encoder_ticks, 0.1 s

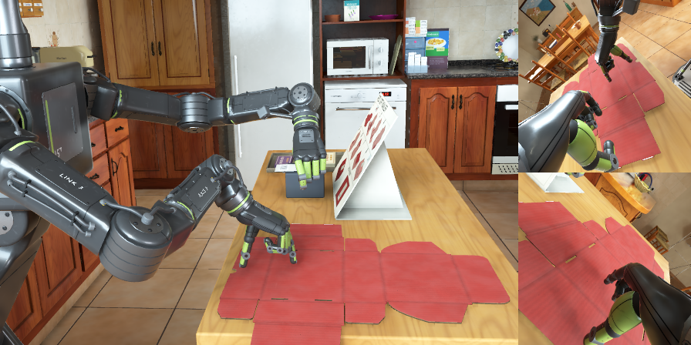R joints 57 17 -77 99 24 -82 70, 490 26 25, 1 2 -100, 99 15 2, 64, tips 15 -11 123, 17 94 127, 6 43 75, -10 40 67, -22 39 59. L joints 68 39 -55 62 100 -87 -71, 561 240 114, 1 -1 -100, -3 100 -1, 29, tips 16 -16 107, 16 -77 108, 6 -44 75, -10 -40 66, -21 -39 60. Torso joints 471. Base. Camera 545 -1081 518, -6 96 -27, 100 5 -4
2700,2236,1167,3178,2323,1116,2840,64,15,-11,123,17,94,127,6,43,75,-10,40,67,-22,39,59,2819,2489,1424,2750,3187,1063,1239,29,16,-16,107,16,-77,108,6,-44,75,-10,-40,66,-21,-39,60,471,0,0,2048

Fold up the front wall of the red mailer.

2721,2221,1168,3104,2352,1151,2817,71,17,-12,123,15,105,124,6,43,75,-10,40,67,-21,39,60,2819,2489,1424,2750,3187,1063,1239,29,16,-16,107,15,-77,108,6,-44,74,-10,-40,66,-21,-39,60,471,0,0,2048
